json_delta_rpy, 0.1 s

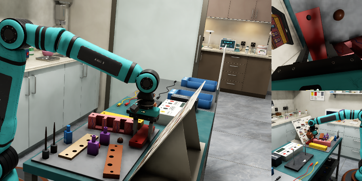R 670 200 28, 0 0 -100, -99 -16 0, 49. Camera 1084 -755 480, -42 87 -25, 88 46 10

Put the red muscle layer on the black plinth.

{"arm": {"grip": 0.58}}
